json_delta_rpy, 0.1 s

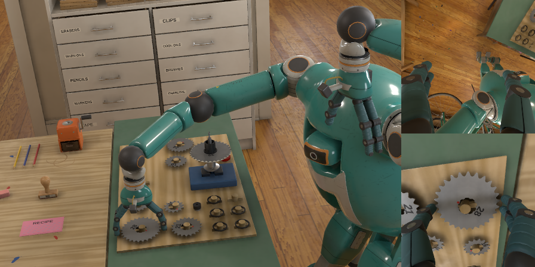R 644 -186 26, 1 -1 -100, 92 -39 2, 120, tips 0 -69 145, 12 68 147, -12 68 147. L 302 320 470, 0 0 -100, 0 -100 0, 126, tips 0 75 145, 12 -74 147, -12 -74 147. Base. Camera 1024 1226 1092, -34 -81 -47, -90 42 -7

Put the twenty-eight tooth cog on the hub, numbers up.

{"right": {"position": {"x": 0.0, "y": 0.0, "z": -1.1}}}
